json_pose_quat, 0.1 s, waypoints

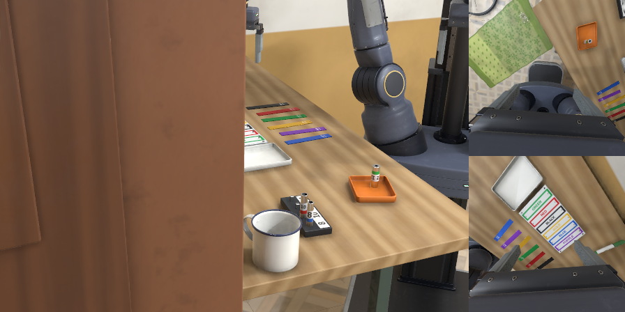R 222 -550 205, 0 0 -100, 0 -100 0, 110. L 307 1 267, 0 0 -100, 0 -100 0, 110. Camera 1728 -78 653, -87 -27 -42, -30 95 0
{"right": {"position": [0.222, -0.550, 0.205], "rotation": [0.000, -1.000, 0.000, 0.000], "gripper": 0.110}, "left": {"position": [0.307, 0.001, 0.267], "rotation": [0.000, -1.000, 0.000, 0.000], "gripper": 0.110}}

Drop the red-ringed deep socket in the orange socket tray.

{"right": {"position": [0.221, -0.549, 0.205], "gripper": 0.105}, "left": {"position": [0.306, 0.002, 0.266]}}
